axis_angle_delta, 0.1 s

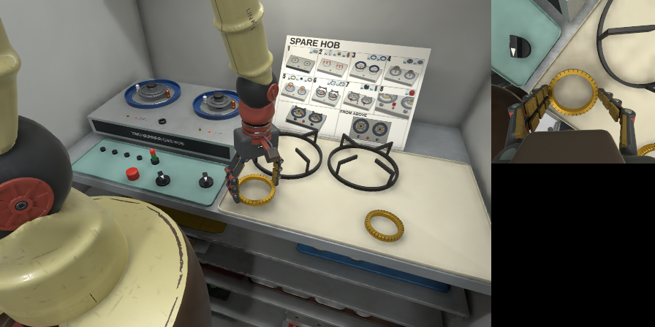R 394 -198 844, -1 0 -100, 60 -80 -1, 102. Base. Camera -120 -295 1381, 73 17 -66, 22 -98 -1

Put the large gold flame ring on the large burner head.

position: 0.0 0.0 0.8; rotation: -0.18 -0.84 -0.51 0.1; gripper: 9.3
